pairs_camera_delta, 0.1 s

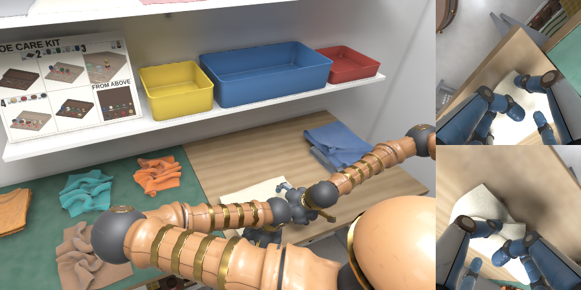R 272 262 1094, -16 40 90, -94 21 -27, 34, tips 0 -27 179, -21 0 142, -1 27 178, -90 0 179. L 131 340 1001, -11 55 83, -94 22 -27, 35, tips 0 27 179, -21 0 142, 0 -27 179, -85 0 179. Base. Camera 920, 1 -77 -64

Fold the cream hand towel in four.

R: position x=+0 y=+2 z=+2 grip=+1 thumb thumb_x=+0 thumb_y=+0 thumb_z=+1 index index_x=+0 index_y=+0 index_z=+1 middle middle_x=+0 middle_y=+1 middle_z=+0 ring ring_x=+0 ring_y=+0 ring_z=+0 | L: position x=-1 y=+1 z=+1 grip=+1 thumb thumb_x=+0 thumb_y=+0 thumb_z=+0 index index_x=+0 index_y=+0 index_z=+1 middle middle_x=+0 middle_y=+0 middle_z=+0 ring ring_x=-1 ring_y=+0 ring_z=+0 | base forward=+0 left=+0 turn_left=+0.0
